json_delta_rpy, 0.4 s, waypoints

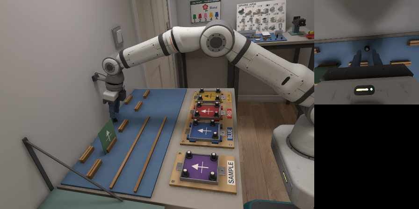R 807 -39 56, 24 -2 -97, -5 -100 1, 32. Base. Camera 403 676 506, 25 -84 -48, -97 -21 -13

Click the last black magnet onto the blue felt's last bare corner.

{"arm": {"position": {"x": 6.6, "y": -2.3, "z": -24.4}, "rotation": {"roll": 0.5, "pitch": 0.0, "yaw": 0.0}}, "base": {"forward": 0.2, "left": 0.0, "turn_left": 0.0}}
